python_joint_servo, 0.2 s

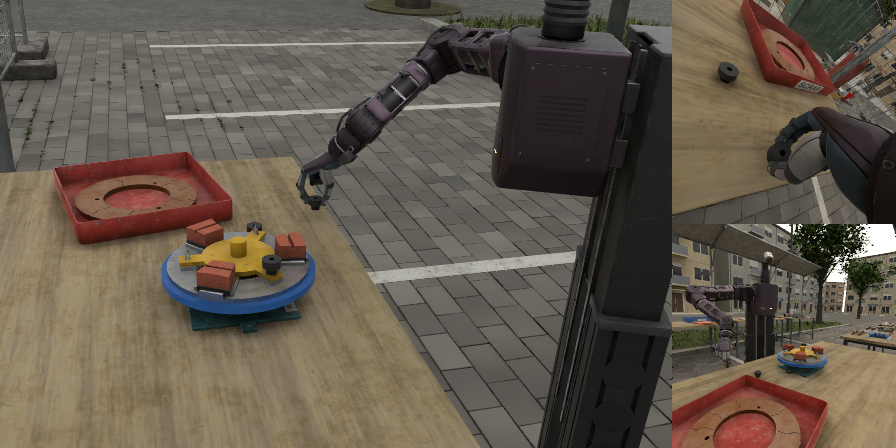R joints 80 67 -115 112 27 -50 88, 467 -291 44, 0 0 -100, 98 -20 0, 24, tips 13 21 104, 20 57 105, 6 58 105, -8 33 50, -18 33 45. Torso joints 738. Base. Camera 200 1108 651, 14 -90 -42, -98 -17 4
arm.servo_j([1.391, 1.174, -2.010, 1.957, 0.479, -0.875, 1.542])
arm.gripper.move(0.024)
arm.move_thumb(0.013, 0.021, 0.104)
arm.move_index(0.020, 0.057, 0.105)
arm.move_middle(0.006, 0.058, 0.105)
arm.move_ring(-0.008, 0.033, 0.050)
arm.move_little(-0.018, 0.033, 0.045)
torso.move(0.738)
base.move(0.000, 0.000, 0.000)

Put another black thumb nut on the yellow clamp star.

arm.servo_j([1.495, 1.232, -1.975, 2.045, 0.613, -0.948, 1.426])
arm.gripper.move(0.009)
arm.move_thumb(0.014, 0.036, 0.100)
arm.move_index(0.019, 0.049, 0.103)
arm.move_middle(0.005, 0.050, 0.102)
arm.move_ring(-0.008, 0.034, 0.049)
arm.move_little(-0.018, 0.033, 0.044)
